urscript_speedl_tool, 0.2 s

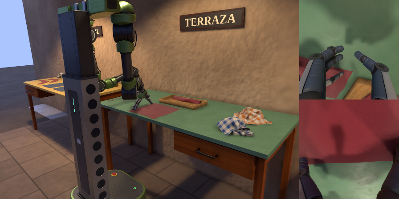R -75 558 1796, 0 100 0, -71 0 -71, 126, tips 0 -103 127, 12 103 128, -12 103 128. L -120 478 1958, 0 100 0, 48 0 88, 26, tips 0 22 145, 12 -21 146, -12 -21 146. Base. Camera 1355, -1 26 96, 100 4 0

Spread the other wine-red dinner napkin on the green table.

speedl(in_tool([0.000, 0.000, 0.000, 0.00, 0.00, 0.00]), a=5) # right
rq_move(0) # right
set_thumb([0.000, 0.000, 0.000]) # right
set_index([0.000, -0.006, 0.001]) # right
set_middle([0.000, 0.000, 0.000]) # right
speedl(in_tool([0.000, 0.000, 0.000, 0.00, 0.00, 0.00]), a=5) # left
rq_move(202) # left
set_thumb([0.000, 0.000, 0.000]) # left
set_index([0.000, 0.000, 0.000]) # left
set_middle([0.000, 0.000, 0.000]) # left
set_base([-0.005, 0.280, 0.00])
